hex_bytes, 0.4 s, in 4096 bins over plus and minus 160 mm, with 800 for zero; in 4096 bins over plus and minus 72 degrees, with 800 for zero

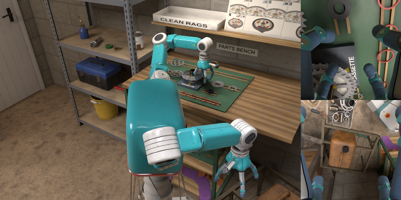R 250 822 704, 0 100 0, -3 0 100, 126, tips 0 -73 123, 72 0 123, 0 72 123, -72 0 123. L 256 850 1494, -1 100 -1, 2 -1 -100, 65, tips 0 43 124, 35 0 124, 0 -35 124, -35 0 123. Base. Camera 1824, -4 55 83, 100 7 0

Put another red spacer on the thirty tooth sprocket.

8008008008008008000008008008008008008008008008008008008008F1AAC98080B80779EB7180078A7ED76B8007D48008817DA8908007DA800800800
